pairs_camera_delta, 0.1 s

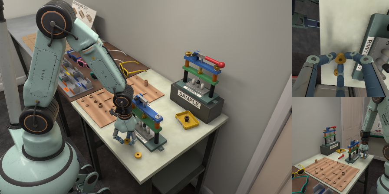R -86 195 1019, 0 79 61, 96 -18 23, 27, tips 0 -21 146, 18 10 146, -19 12 146. Base. Camera 813, 0 -79 -61

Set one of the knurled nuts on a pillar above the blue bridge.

position x=-1 y=-29 z=-22 rotation rx=+0.2 ry=-11.5 rz=-9.6 grip=-15 thumb thumb_x=+0 thumb_y=+8 thumb_z=-3 index index_x=-10 index_y=-6 index_z=-5 middle middle_x=+11 middle_y=-7 middle_z=-5 | base forward=+0 left=+0 turn_left=+0.0
